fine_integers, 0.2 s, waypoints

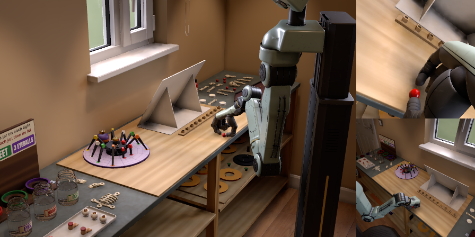R 269 -346 13, 0 0 -100, 84 -54 0, 13, tips 22 34 129, 24 79 131, 8 52 90, -14 48 80. Base. Camera 281 1857 979, 9 -92 -37, -100 -10 1
26897,-34625,1262,-27581,-15035,8,1280,2204,3383,12858,2354,7898,13059,814,5247,8969,-1384,4829,7979,0,0,0

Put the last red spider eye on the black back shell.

26905,-34623,1084,-27598,-15037,11,808,2204,3783,12858,2354,7398,13059,814,5249,8981,-1386,4828,7990,2,0,1
